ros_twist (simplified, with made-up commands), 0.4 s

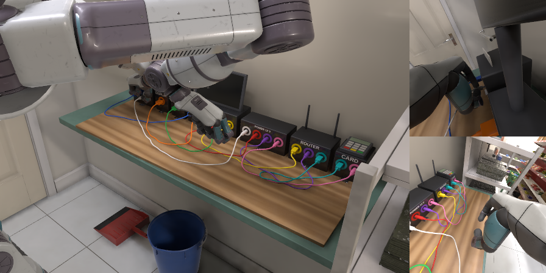R 544 -244 148, 28 -3 -96, -5 -100 2, 13, tips 24 35 133, 26 82 135, 9 54 93. L 731 308 56, 20 28 -94, 10 -96 -26, 0, tips 25 -44 133, 27 -68 135, 9 -56 78. Base. Camera -223 -839 730, 66 55 -51, 64 -77 0

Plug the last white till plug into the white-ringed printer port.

right_twist: {linear: {x: 0.000, y: 0.000, z: 0.000}, angular: {x: 0.00, y: 0.00, z: 0.00}}
right_gripper: {position: 0.013}
right_thumb: {thumb_x: 0.000, thumb_y: 0.000, thumb_z: 0.000}
right_index: {index_x: 0.000, index_y: 0.000, index_z: 0.000}
right_middle: {middle_x: 0.000, middle_y: 0.000, middle_z: 0.000}
left_twist: {linear: {x: 0.017, y: 0.001, z: 0.001}, angular: {x: 0.00, y: 0.00, z: 0.00}}
left_gripper: {position: 0.000}
left_thumb: {thumb_x: 0.000, thumb_y: 0.000, thumb_z: 0.000}
left_index: {index_x: 0.000, index_y: 0.000, index_z: 0.000}
left_middle: {middle_x: 0.000, middle_y: 0.000, middle_z: 0.000}
cmd_vel: {linear: {x: 0.000, y: 0.000}, angular: {z: 0.000}}
